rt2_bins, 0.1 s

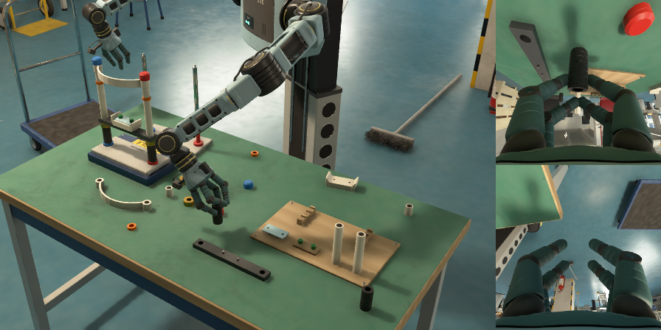R 434 -494 908, -37 -11 -92, 29 -96 -1, 29, tips 18 -23 131, 19 23 131, -19 23 131, -19 -22 131. L 471 427 831, -40 55 -73, -81 -59 -1, 19, tips 19 17 130, 19 -18 130, -19 -4 126, -19 6 126. Base. Camera 1052 1641 1787, -41 -75 -52, -88 48 0

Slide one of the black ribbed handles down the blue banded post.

0 128 128 128 128 128 128 187 128 128 128 128 128 128 128 128 128 128 128 128 121 109 140 126 128 146 245 128 128 128 128 128 129 128 128 129 128 128 128 128 128 128
